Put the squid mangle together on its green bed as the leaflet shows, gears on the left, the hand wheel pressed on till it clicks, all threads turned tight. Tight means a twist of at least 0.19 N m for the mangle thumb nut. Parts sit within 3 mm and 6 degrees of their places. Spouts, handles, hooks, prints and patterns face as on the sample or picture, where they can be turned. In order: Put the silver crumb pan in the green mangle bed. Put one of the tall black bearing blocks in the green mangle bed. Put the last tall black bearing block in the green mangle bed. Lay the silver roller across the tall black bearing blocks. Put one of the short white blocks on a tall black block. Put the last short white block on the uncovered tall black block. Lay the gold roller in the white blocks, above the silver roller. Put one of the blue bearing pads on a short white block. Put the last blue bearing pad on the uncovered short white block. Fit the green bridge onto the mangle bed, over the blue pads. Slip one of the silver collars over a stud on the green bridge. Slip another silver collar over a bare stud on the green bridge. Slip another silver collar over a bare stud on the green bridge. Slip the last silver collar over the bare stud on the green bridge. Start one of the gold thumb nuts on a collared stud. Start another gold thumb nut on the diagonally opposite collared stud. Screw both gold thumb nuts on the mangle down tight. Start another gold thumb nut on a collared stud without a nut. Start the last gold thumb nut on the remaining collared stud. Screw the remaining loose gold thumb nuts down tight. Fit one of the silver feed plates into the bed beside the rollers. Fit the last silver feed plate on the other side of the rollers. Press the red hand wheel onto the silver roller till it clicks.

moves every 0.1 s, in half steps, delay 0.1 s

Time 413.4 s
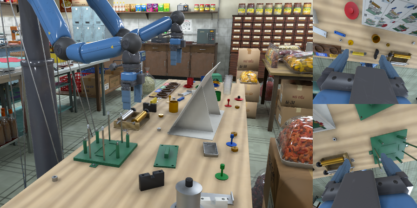C516 R478578505500600500467500406094e408527541 L528553620500600500467500406094e456520645

hold
L495500502498500496500
L487500506496500491500
L472498511495500485500
R498498501 L455498518495500485500
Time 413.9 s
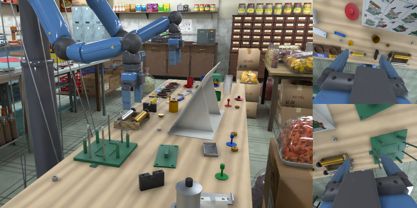C516 R478578504500600500467500406094e408527541 L527553620503600499467500406094e453522646

L455500518496500486500
L469500514495500489500
L484500507497500493500
L495500502
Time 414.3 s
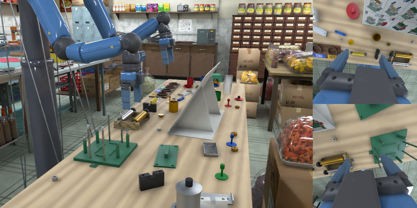C516 R478577505500600500467500406094e408527541 L518553624514599495467500406094e442529650

hold
hold
hold
B501498501
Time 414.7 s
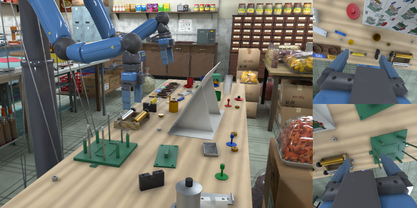C516 R478578504500600500467500406094e408527541 L518553624515599495467500405094e440530650

B505494504
B510488509
B515482514
B519476518
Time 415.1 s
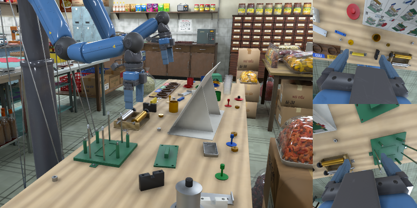C516 R481577503500600500469500405094e410527538 L518553624516599495469500405094e441530648

B524471521
B527467523
B530464526
B532462529
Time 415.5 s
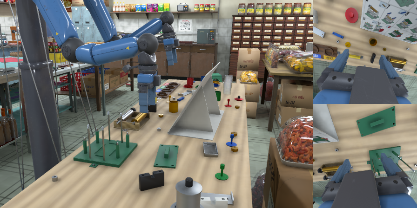C516 R495578494500600500475500403094e420527526 L524553617516599496475500403094e445530638

B533460530
B533460530
B534460530
B533461529
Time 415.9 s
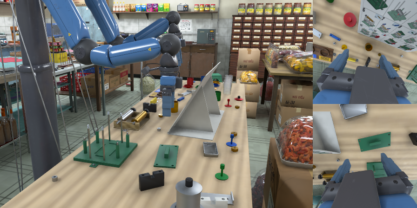C516 R515578485500600500484500401094e436527510 L532553610516599497484500401094e451530624

B531462528
B528465526
B526469523
B522474519
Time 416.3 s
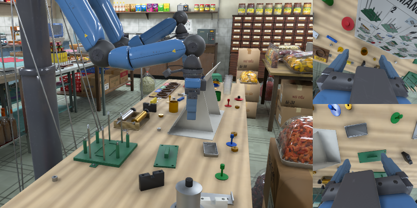C516 R531578479500600500492500400094e453527496 L539553604516599499492500400094e458530611

B518479516
B513484512
B508490508
B503496503
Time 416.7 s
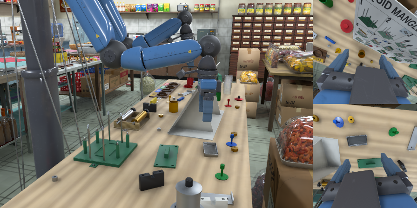C516 R543578475500600500497500400094e464527489 L545553601516599500497500400094e463530603

hold
hold
hold
hold
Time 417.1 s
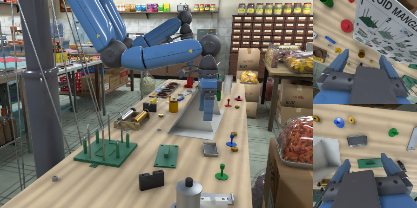C516 R543577475500600500497500400094e465527488 L544553601516599499497500400094e463530603

hold
R502506500500488500474 L492508499502512502494
R502510504500476500500 L478516501502522502500
R503514508500470500500 L468520502504530502500
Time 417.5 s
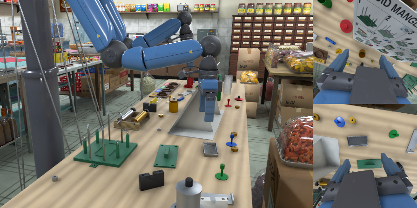C516 R544579475500600500503500400094e465527488 L544554601515599499491501400094e463530603

R503514510500466500500 L464522502504536502500
R503514510500462500500 L462526502504538504500
R503516510500462500500 L464526502504536504500
R505518507500462500500 L466526502504536504500
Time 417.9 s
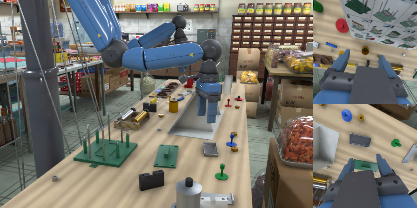C516 R544581477500600500526500403068e466527489 L537559601514599499469503405088e455533603

R505516507500464498500 L464526502504536504500
R505516507500464500500 L464524502504536502500
R503516508500462500500 L464524502504536502500
R503514508500462500500 L462526502504536504500
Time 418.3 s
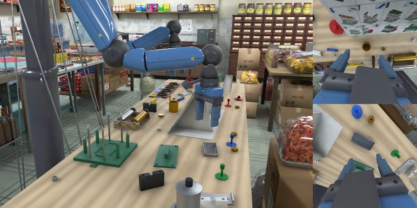C516 R546586479500600500555500417068e466526490 L528565602511599498441505419088e448535603

R503516510500464500500 L464526502504536504500
R505516509500464498500 L466526502504536504500
R505518507500464500500 L464526502504538504500
R505516507500464500500 L464524502504538502500
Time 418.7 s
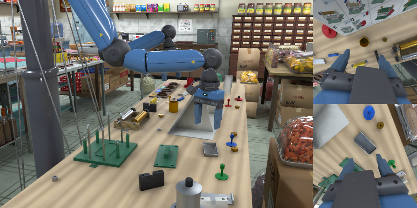C516 R547590481500600500577500436068e467526490 L520571602508600499421506439088e440537603

R503514508500462500500 L464524502502536502500
R503516508500462500500 L464526502502536504500
R505516507500464500500 L464526500502536504500
R505514507500466500500 L464524500500536502500
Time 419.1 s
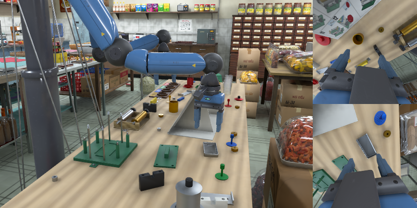C516 R547593483500600500592500460068e469525491 L512577603506600499407505464088e432538603

R505514507500468498500 L464524502500536502500
R503514506500472500500 L464526502502538504500
R500510504500478500500 L464526502502538504500
R500506504500486500500 L464526502502536502500
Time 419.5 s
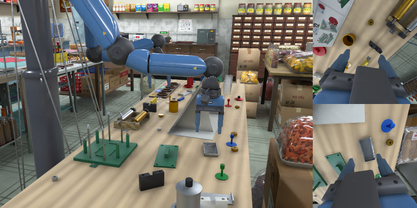C516 R548596484500600500598500480068e470525491 L505582603504600499401504488088e425538603

R500504502500492500500 L464524502502536502500
L466524502502536504500
L470522501500532502500
L472520501500528502500
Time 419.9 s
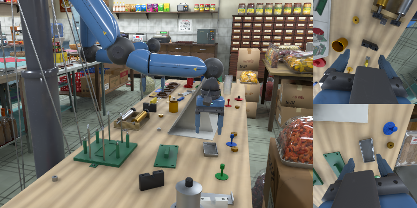C516 R548597484500600500599500487068e470524491 L497588604501600500402501519088e417537603

L478514501500522502500
L486510500500514502500
L492506501500508500500
L496502500
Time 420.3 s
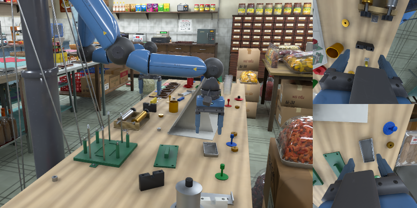C516 R549597484500600500599500487068e470524491 L493591604500600499406500533088e413537603

R500500500500498500500
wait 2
R500498500
hold
R502506500 L500506500
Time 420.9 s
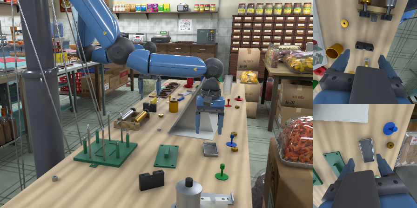C516 R549597484500600500599500488068e470524491 L493591604500600499406501534088e413537603

R504522500 L500518498
R510542497 L500536498502502502500
R513562494 L500554498
R511562495502502500500 L502556498
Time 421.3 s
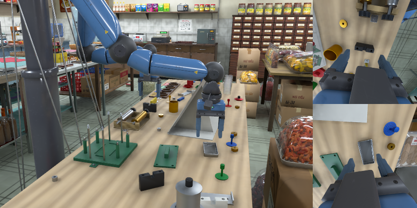C516 R550602484500600500599500488068e473522491 L492596604500600500406500535088e413537603

R506546497 L502542498
R500526498500500498500 L500524500
hold
R498500500
